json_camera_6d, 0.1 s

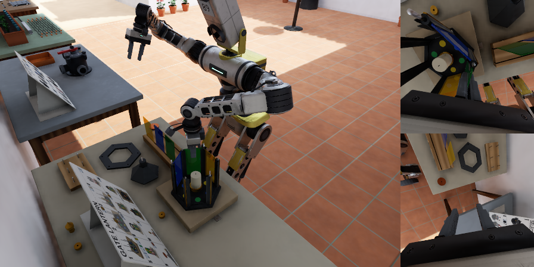R -316 -368 1265, -29 88 38, -74 5 -67, 42. L -28 80 1035, 1 79 61, -14 -61 78, 2. Base. Camera 873, -1 -79 -62
{"right": {"position": [-0.316, -0.368, 1.265], "rotation": [0.610, 0.481, -0.630, -0.736, 0.048, -0.675], "gripper": 0.042}, "left": {"position": [-0.028, 0.080, 1.035], "rotation": [-0.991, 0.094, -0.098, -0.135, -0.607, 0.783], "gripper": 0.002}, "base": [0.000, 0.000, 0.000]}

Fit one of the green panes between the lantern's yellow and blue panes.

{"right": {"position": [-0.316, -0.368, 1.265], "rotation": [0.610, 0.481, -0.630, -0.736, 0.048, -0.675], "gripper": 0.042}, "left": {"position": [-0.028, 0.084, 1.039], "rotation": [-0.991, 0.094, -0.099, -0.136, -0.607, 0.783], "gripper": 0.000}, "base": [0.000, 0.000, 0.000]}
